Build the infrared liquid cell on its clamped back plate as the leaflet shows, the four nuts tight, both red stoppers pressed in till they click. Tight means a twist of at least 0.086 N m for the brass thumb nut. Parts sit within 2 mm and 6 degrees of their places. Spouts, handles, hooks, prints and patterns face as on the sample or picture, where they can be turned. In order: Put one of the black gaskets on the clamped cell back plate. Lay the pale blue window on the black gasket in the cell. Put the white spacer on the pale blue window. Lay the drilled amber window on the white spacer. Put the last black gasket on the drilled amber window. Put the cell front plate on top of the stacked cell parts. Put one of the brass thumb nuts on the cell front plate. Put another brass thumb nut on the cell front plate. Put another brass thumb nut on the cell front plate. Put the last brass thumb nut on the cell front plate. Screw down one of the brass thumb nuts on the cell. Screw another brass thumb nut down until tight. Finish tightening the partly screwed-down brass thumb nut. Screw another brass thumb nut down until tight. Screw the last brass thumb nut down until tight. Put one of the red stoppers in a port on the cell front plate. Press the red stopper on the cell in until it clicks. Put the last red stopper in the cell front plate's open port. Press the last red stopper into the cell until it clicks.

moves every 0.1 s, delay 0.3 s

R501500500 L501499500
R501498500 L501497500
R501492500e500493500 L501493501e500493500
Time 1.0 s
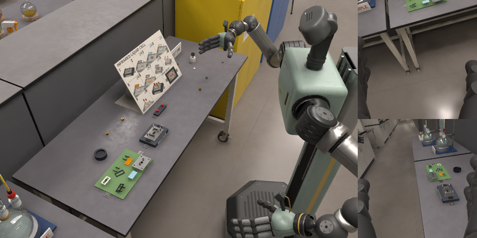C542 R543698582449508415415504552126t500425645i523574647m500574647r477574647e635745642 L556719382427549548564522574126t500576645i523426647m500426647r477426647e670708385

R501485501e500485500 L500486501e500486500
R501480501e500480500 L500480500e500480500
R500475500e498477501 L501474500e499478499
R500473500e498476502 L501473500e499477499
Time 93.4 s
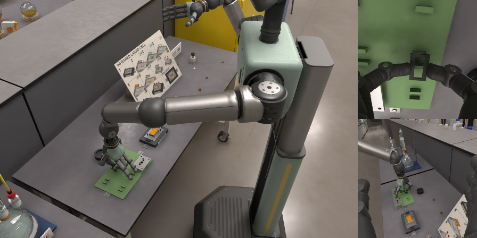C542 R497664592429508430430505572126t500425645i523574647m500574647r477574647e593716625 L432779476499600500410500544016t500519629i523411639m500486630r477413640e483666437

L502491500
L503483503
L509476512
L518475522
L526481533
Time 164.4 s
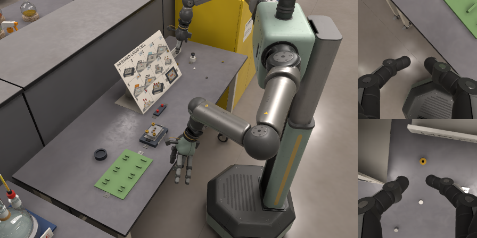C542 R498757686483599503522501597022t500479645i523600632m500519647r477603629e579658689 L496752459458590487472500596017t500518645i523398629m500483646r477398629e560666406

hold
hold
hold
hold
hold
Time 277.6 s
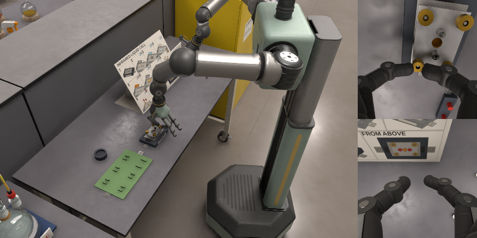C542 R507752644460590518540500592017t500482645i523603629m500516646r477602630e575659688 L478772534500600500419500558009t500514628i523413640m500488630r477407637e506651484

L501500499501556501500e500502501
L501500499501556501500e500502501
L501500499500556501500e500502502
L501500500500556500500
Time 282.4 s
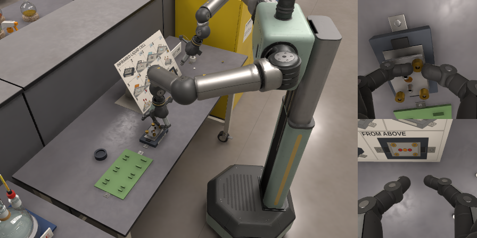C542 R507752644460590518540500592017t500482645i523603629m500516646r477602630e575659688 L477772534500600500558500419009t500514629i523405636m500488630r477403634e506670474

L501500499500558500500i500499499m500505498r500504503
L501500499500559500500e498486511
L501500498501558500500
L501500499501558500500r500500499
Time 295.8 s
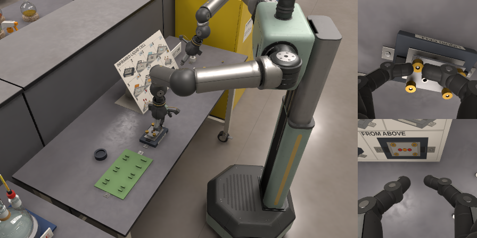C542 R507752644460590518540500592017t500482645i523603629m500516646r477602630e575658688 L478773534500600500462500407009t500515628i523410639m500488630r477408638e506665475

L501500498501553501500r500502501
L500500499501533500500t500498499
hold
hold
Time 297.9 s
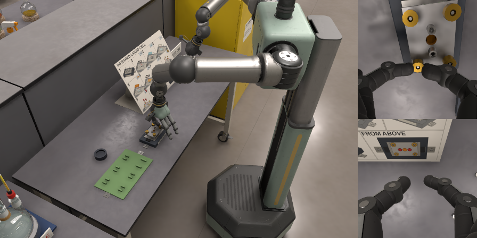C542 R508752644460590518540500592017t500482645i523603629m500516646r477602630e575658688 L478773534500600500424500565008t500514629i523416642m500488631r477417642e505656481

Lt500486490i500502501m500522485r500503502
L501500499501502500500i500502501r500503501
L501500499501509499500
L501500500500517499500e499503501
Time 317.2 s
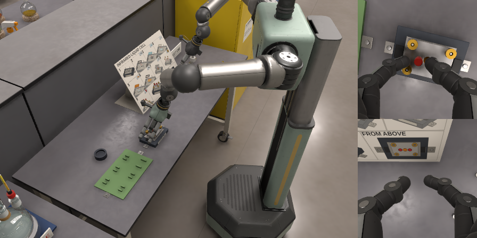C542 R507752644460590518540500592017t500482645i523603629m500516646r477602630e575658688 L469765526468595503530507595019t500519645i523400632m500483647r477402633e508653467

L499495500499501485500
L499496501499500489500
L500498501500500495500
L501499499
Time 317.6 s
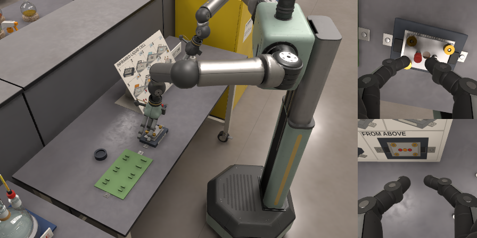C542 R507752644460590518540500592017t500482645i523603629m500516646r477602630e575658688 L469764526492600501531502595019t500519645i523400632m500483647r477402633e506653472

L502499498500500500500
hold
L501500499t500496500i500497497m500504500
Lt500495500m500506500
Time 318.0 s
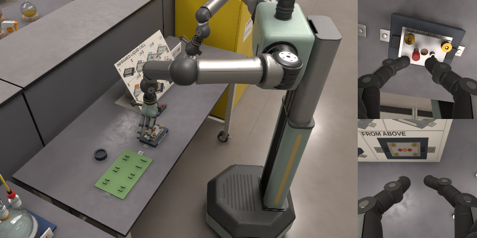C542 R507752644460590518540500592017t500482645i523603629m500516646r477602630e575658688 L468763527499600501531500595019t500519645i523400632m500482647r477402633e506653474

L501501499t500495500
Lt500495500m500506500
L501500498t500495500m500506500
L501500498t500495500m500506500
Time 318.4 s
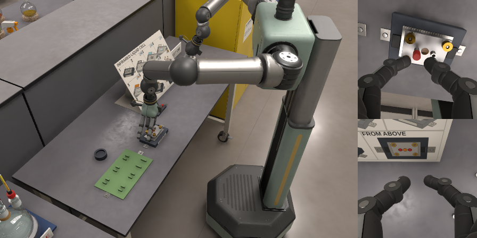C542 R507752644460590518540500592017t500482645i523603629m500516646r477602630e575658688 L469763527499600500531500595014t500517645i523401632m500485647r477402633e506653474

Lt500495500m500506500
L501500498t500495500
L501501498t500499500m500503499
L501502499t500490496i500498498m500516492r500497498
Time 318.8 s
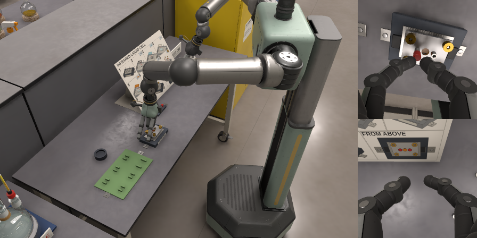C542 R507752644460590518540500592017t500482645i523603629m500516646r477602630e575658688 L469764526499600500531500595002t500512645i523401632m500492647r477402633e506654474

L501502499t500485493i500503502m500523487r500502502
L502502500t500492496i500509507m500513494r500509507
L502503500t500498499i500507505m500506498r500507506
L502504500t500495498i500501500m500510496r500504503
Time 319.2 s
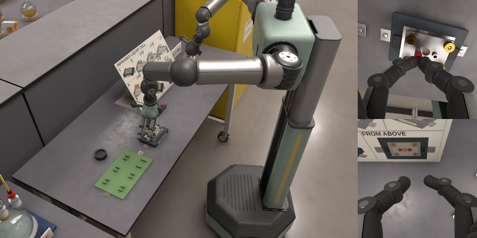C542 R507752644460590518540500592017t500482645i523603629m500516646r477602630e575658688 L469765526499600500531500595000t500509645i523401633m500495647r477401633e506654474

L502505500i500495496m500512495r500498498
L502506500t500493497i500492494m500513494r500495496
L502507500t500492497m500514494
L502509499t500492496m500516493
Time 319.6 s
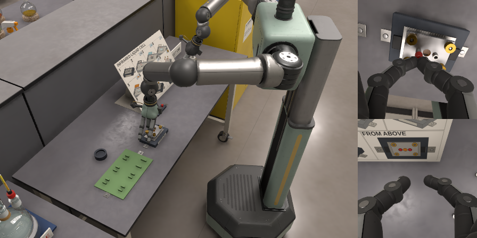C542 R508752644460590518540500592017t500482645i523603629m500516646r477602630e575658688 L469765526499600500531500595000t500508645i523411640m500495647r477408638e506654474

L502510499t500491496i500495496m500517492r500495496
L502511499t500490495m500518491
Lt500489495m500519490
Lm500521490
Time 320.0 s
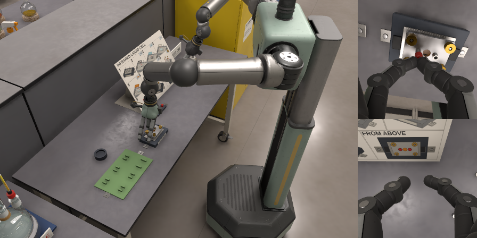C542 R508752644460590518540500592017t500482645i523603629m500516646r477602630e575658688 L469765526499600500531500595000t500507644i523407637m500495646r477407637e506655474

Lt500488494i500497498m500522489r500497498
hold
Lt500487494i500498498m500524488r500498498
Lt500486493m500525487r500500499
L502507500t500485493i500501501m500526486r500502501
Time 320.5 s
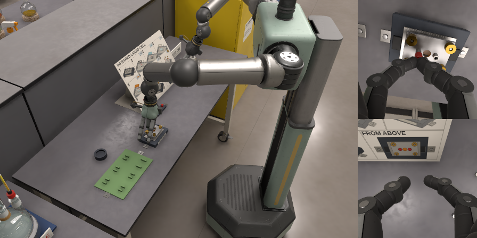C542 R508752644460590518540500592017t500482645i523603629m500516646r477602630e575658688 L468765526499600500531500595000t500507644i523405636m500494646r477405636e506655474

L502505500t500484492i500506504m500528485r500507504
L502502500m500528484
L502500500t500486493i500504503m500525486r500504503
L502498500t500496497i500496497m500511494r500495497
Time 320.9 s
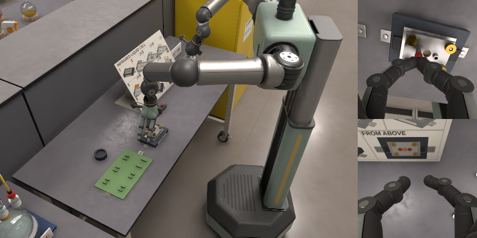C542 R508752644460590518540500592017t500482645i523603629m500516646r477602630e575658688 L468765526499600500531500595000t500507644i523404635m500494646r477405635e506655474

L502496500t500508500i500490492m500494499r500489492
Lt500512501m500488500r500489492
L501497500i500491493r500492493
Li500495496
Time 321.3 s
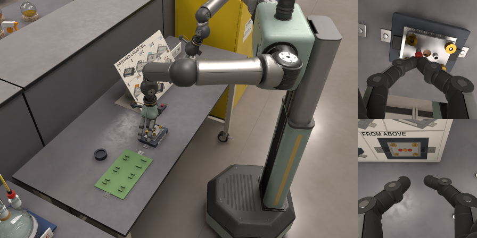C542 R507752644460590518540500592017t500482645i523603629m500516646r477602630e575659688 L468765526499600500531500595000t500507644i523407637m500494646r477408637e506654474

hold
L501501498
L501503499r500498498
L501506499
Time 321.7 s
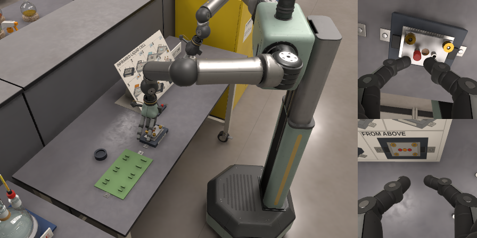C542 R507752644460590518540500592017t500482645i523603629m500516646r477602630e575658688 L469764526499600500531500595017t500518645i523397629m500483646r477401632e506654474

L501507499r500498498
L501506498r500495496
L501504499
L501503499
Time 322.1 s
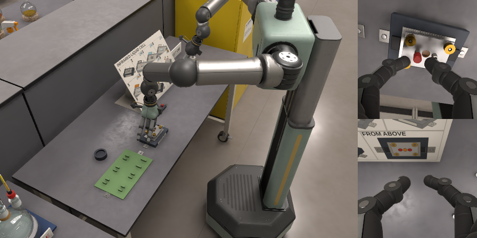C542 R507752644460590518540500592017t500482645i523603629m500516646r477602630e575658688 L469766526499600500531500595018t500519645i523397629m500483646r477402634e506655474

hold
Lr500498498
Lt500498500m500501500
L501500499t500495500m500505500
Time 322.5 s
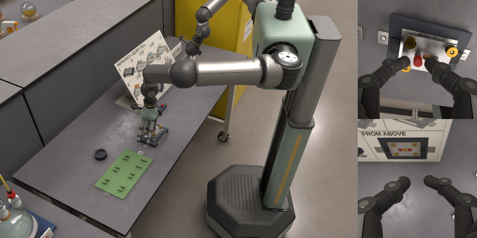C542 R507752644460590518540500592017t500482645i523603629m500516646r477602630e575658688 L469768526499600500531500595019t500519645i523397629m500483646r477399631e506656475

hold
Lt500495500m500505500
Lt500495500m500505500
Lt500500499m500505500
Lt500497499m500503499
Lt500493497i500503502m500509496r500500499
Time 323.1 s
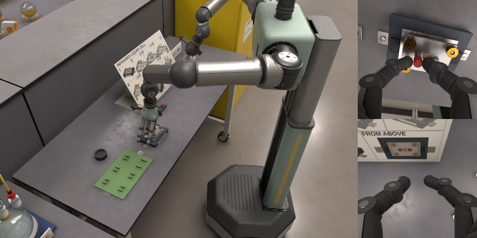C542 R507752644460590518540500592017t500482645i523603629m500516646r477602630e575658688 L469768526499600500531500595010t500515645i523397629m500487646r477400631e506657475

Lt500489496i500506505m500514493r500503503
Lt500488495i500506505m500515493r500506505
Li500506505m500515493r500506505
Li500506505r500507505
Li500507505
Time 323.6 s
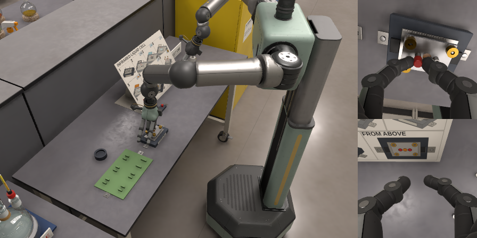C542 R507752644460590518540500592017t500482645i523603629m500516646r477602630e575658688 L468768526499600500531500595007t500514645i523400631m500489646r477402633e506657475

Li500507505
Li500507504r500504503
Li500506504r500504503
hold
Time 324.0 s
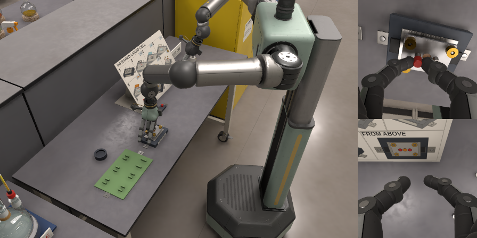C542 R507752644460590518540500592017t500482645i523603629m500516646r477602630e575658688 L469768526499600500531500595007t500513645i523407637m500489646r477409639e506657475

L501498499i500505503r500500499
Li500502501
L501497499
Li500501500
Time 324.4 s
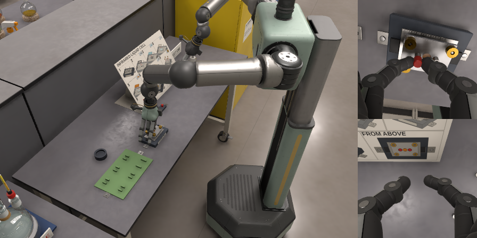C542 R507752644460590518540500592017t500482645i523603629m500516646r477602630e575658688 L469768526499600500531500595007t500513645i523414642m500489646r477413641e506657475

hold
hold
Lt500494498m500508497r500497499
Lt500501500i500499500m500501500r500499500
L501498499m500499500
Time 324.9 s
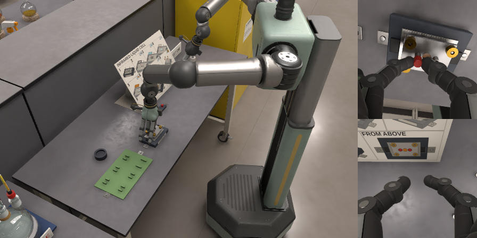C542 R507752644460590518540500592017t500482645i523603629m500516646r477602630e575658688 L469768526499600500531500595007t500514645i523418643m500489646r477416643e506656475

Lr500502501
Lt500501499m500499499r500501500
Li500499499m500499499
Lt500504500i500497498m500495500r500498499
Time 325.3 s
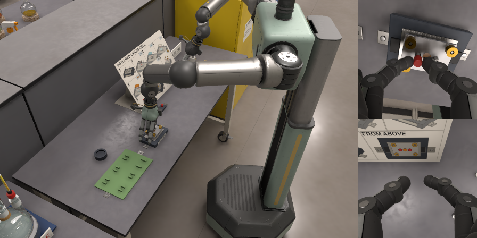C542 R507752644460590518540500592017t500482645i523603629m500516646r477602630e575658688 L468768526499600500531500595010t500515645i523416643m500487647r477416643e506656475

Lm500496500r500498500
Li500494496r500496498
Li500489493r500489493
Li500488491r500493495
Li500489492r500488491
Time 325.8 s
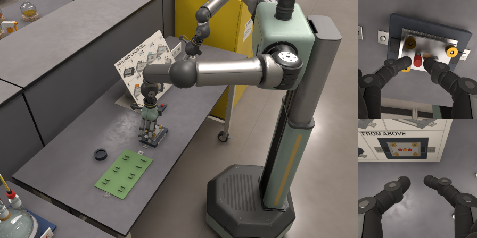C542 R507752644460590518540500592017t500482645i523603629m500516646r477602630e575658688 L468768526499600500531500595016t500518645i523415642m500484646r477415642e506656475

Lr500492494
L501499499
L501498499i500496496r500496497
L501497499i500497497r500496496
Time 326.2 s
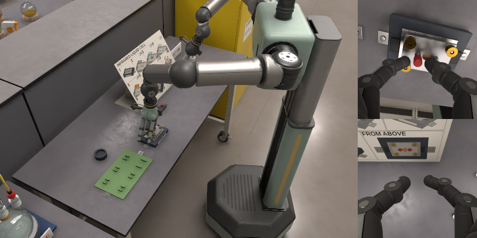C542 R507752644460590518540500592017t500482645i523603629m500516646r477602630e575658688 L468768526499600500531500595018t500519645i523404635m500483646r477408638e506656475

L501493499r500496496
L501487499
L503484506501502501500i500497498r500498498
L505483520502504503500
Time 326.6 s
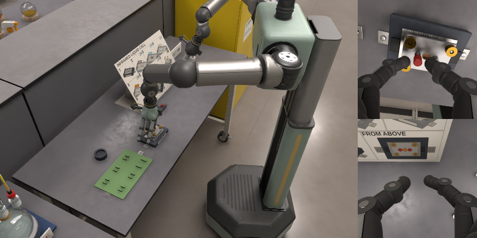C542 R507752644460590518540500592017t500482645i523603629m500516646r477602630e575658688 L468767526499600500531500595018t500519645i523401632m500483646r477402633e506656475

L507487534503506504500i500497497
L509493544504508505500r500498498
L510497548505509507500
L511498549505509507500r500497497
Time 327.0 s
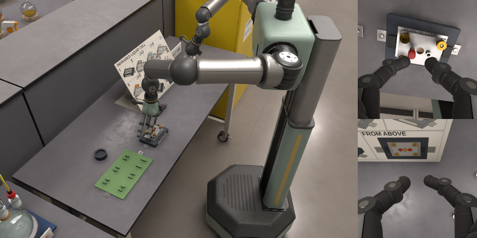C542 R507752644460590518540500592017t500482645i523603629m500516646r477602630e575658688 L469762530497600502534499594018t500519645i523399631m500483646r477403634e506652475

L511499548505509507500r500495496
L511499550505509508500r500495496e501501532
L510501550505509508500e502502534
L510504548504508508500r500496496e503508533
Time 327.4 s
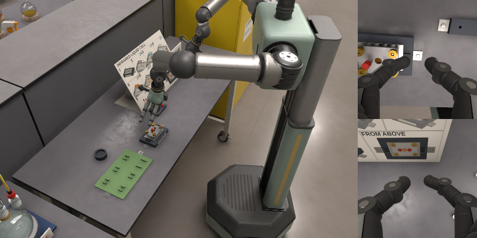C542 R507752644460590518540500592017t500482645i523603629m500516646r477602630e575658688 L473760551489599508546498589018t500519645i523398629m500483646r477405636e505652484

L509511541504508507500r500496497
L507520530503507506500
L504522517502505505500r500496496
L503520506502503503500r500498498
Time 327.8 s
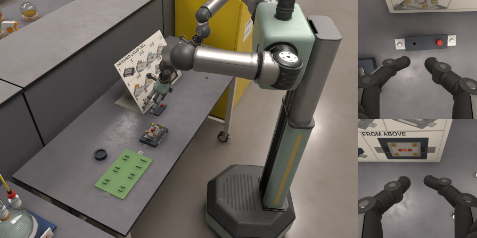C542 R507752644460590518540500592017t500482645i523603629m500516646r477602630e575659688 L476761573479596517558498582018t500519645i523397629m500483646r477401632e506654498

L502512500
L501505498501500501500
hold
hold
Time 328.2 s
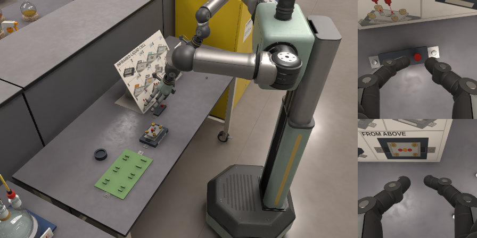C542 R507752644460590518540500592017t500482645i523603629m500516646r477602630e575659688 L478770583475594521564500577018t500519645i523397629m500483646r477398629e507661505

hold
L501503499
L501508500
L501511500
